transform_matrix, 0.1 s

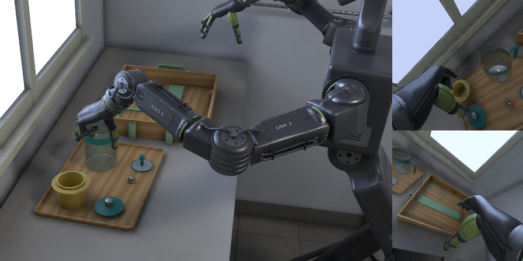R 447 -206 307, 0 0 -100, 100 0 0, 96, tips 15 -12 123, 21 106 124, 4 106 125, -13 107 122, -28 104 102. L 648 318 185, 0 0 -100, -100 0 0, 60, tips 15 4 124, 15 -97 125, 6 -44 75, -10 -40 66, -21 -39 60. Camera 117 1432 991, 20 -83 -53, -96 -27 6
right matrix: 0.001 1.000 -0.001 0.447 1.000 -0.001 0.000 -0.206 0.000 -0.001 -1.000 0.307; gripper: 0.096; thumb: 0.015 -0.012 0.123; index: 0.021 0.106 0.124; middle: 0.004 0.106 0.125; ring: -0.013 0.107 0.122; little: -0.028 0.104 0.102
left matrix: 0.003 -1.000 0.002 0.648 -1.000 -0.003 -0.003 0.318 0.003 -0.002 -1.000 0.185; gripper: 0.060; thumb: 0.015 0.004 0.124; index: 0.015 -0.097 0.125; middle: 0.006 -0.044 0.075; ring: -0.010 -0.040 0.066; little: -0.021 -0.039 0.060

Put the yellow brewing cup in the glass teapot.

right matrix: 0.001 1.000 -0.002 0.447 1.000 -0.001 0.001 -0.207 0.001 -0.002 -1.000 0.307
left matrix: 0.004 -1.000 0.008 0.676 -1.000 -0.004 -0.003 0.350 0.003 -0.008 -1.000 0.158; thumb: 0.015 0.005 0.125; middle: 0.006 -0.044 0.074; ring: -0.010 -0.040 0.065; little: -0.021 -0.038 0.060
